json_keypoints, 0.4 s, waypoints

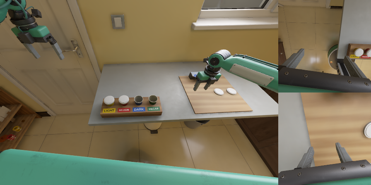R 625 -333 83, 0 0 -100, 23 -97 0, 61. L 544 465 311, 0 0 -100, 0 -100 0, 110. Base. Camera 133 8 581, 65 6 -76, 9 -100 0
{"right": {"points": [624.7, -332.9, 203.4, 615.5, -294.1, 83.3, 633.8, -372.6, 83.6]}, "left": {"points": [544.6, 464.8, 430.7, 544.5, 399.6, 310.7, 544.4, 529.6, 310.6]}, "base": [0.0, 0.0, 0.000]}

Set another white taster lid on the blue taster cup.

{"right": {"points": [666.6, -488.7, 172.1, 656.5, -444.8, 52.0, 677.2, -533.0, 52.2]}, "left": {"points": [544.6, 464.2, 430.7, 544.3, 399.2, 310.7, 544.2, 529.2, 310.6]}}
